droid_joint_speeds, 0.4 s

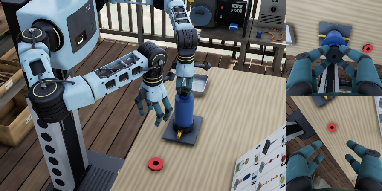R joints 84 54 -78 107 88 -97 81, 459 -219 275, 0 0 -100, 88 -47 0, 54, tips 19 -35 131, 19 35 131, -19 35 131, -19 -35 131. L joints 88 15 -96 79 89 -84 161, 501 22 209, 0 0 -100, 12 -99 0, 20, tips 19 18 130, 19 -18 130, -19 -15 131, -19 16 130. Torso joints 764. Base. Camera 739 -1009 1017, -29 73 -62, 94 34 -4

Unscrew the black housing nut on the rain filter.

[0.00, 0.00, 0.00, 0.00, 0.00, 0.00, 0.00, 0.52, 0.000, 0.000, 0.000, 0.000, 0.000, 0.000, 0.000, 0.000, 0.000, 0.000, 0.000, 0.000, -0.01, 0.00, 0.02, 0.00, -0.01, -0.02, -1.19, 0.76, 0.000, 0.005, 0.000, 0.000, -0.009, 0.001, 0.000, -0.009, 0.001, 0.000, 0.009, 0.000, -0.002, 0.000, 0.000, 0.000]
